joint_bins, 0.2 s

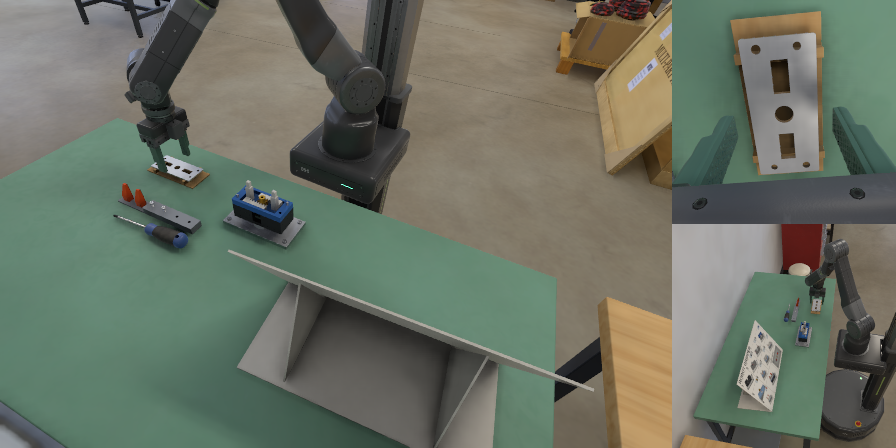R joints 42 44 96 0 39 -135, 353 -354 46, 0 0 -100, -100 -4 0, 72. Torso joints 506. Base. Camera 852 330 612, -64 -28 -71, -46 88 7

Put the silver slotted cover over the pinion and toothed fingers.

128 132 128 128 124 128 167 128 128 128 128
